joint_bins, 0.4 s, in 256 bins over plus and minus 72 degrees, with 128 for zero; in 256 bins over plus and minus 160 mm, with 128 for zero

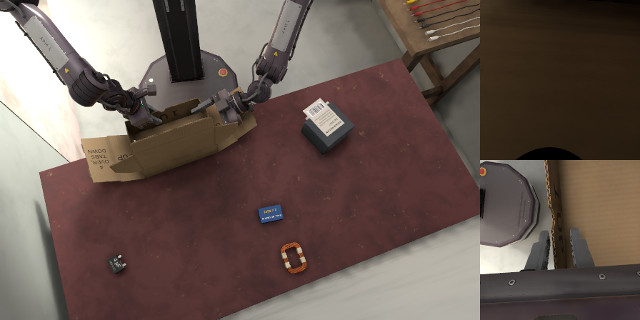R joints 44 31 -69 69 -63 -8 9, 456 -96 879, -10 41 -91, 98 22 0, 26. L joints 56 30 -122 60 24 35 -114, 510 43 900, 20 -90 -39, 98 22 1, 86. Torso joints 916. Base. Camera 1031 51 1975, -34 8 -94, 15 99 3

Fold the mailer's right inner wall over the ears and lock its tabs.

128 128 128 128 128 128 128 60 128 128 128 128 128 128 128 200 128 128 128 128
